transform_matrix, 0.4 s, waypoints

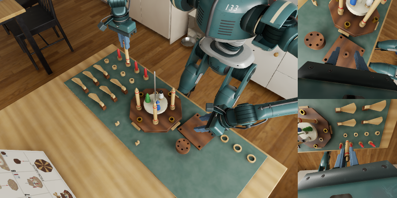R 435 -217 230, 0 0 -100, 17 -99 0, 14. L 429 210 70, 16 -60 -79, -96 -29 2, 46. Base. Camera 864 421 833, -39 -46 -79, -72 69 -5
right matrix: 0.986 0.169 -0.004 0.435 0.169 -0.986 0.003 -0.217 -0.003 -0.004 -1.000 0.230; gripper: 0.014
left matrix: 0.236 -0.958 0.164 0.429 -0.749 -0.287 -0.597 0.210 0.619 0.018 -0.785 0.070; gripper: 0.046
base: 0.000 0.000 0.000

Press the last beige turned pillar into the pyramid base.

right matrix: 0.929 0.371 0.004 0.429 0.371 -0.929 0.000 -0.085 0.004 0.002 -1.000 0.182; gripper: 0.000
left matrix: 0.236 -0.958 0.164 0.429 -0.749 -0.286 -0.598 0.210 0.619 0.018 -0.785 0.070
